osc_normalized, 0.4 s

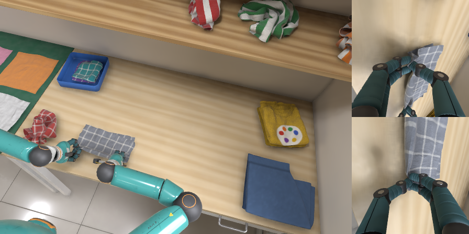R 500 -116 808, 52 13 -85, 85 4 53, 0, tips 0 -4 142, 12 6 144, -12 4 144. L 497 86 808, 54 -7 -84, 84 3 54, 0, tips 0 6 142, 12 -6 144, -12 -5 144. Base. Camera 143 -402 1842, 53 9 -84, 25 -97 6

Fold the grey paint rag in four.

[-0.055, -0.006, -0.003, 0.000, 0.000, 0.000, 1.00, 0.000, 0.000, 0.000, 0.000, 0.000, 0.000, 0.000, 0.000, 0.000, -0.055, -0.004, -0.011, 0.000, 0.000, 0.000, 1.00, 0.000, 0.000, 0.000, 0.000, 0.000, 0.000, 0.000, 0.000, 0.000, 0.000, 0.000, 0.000]
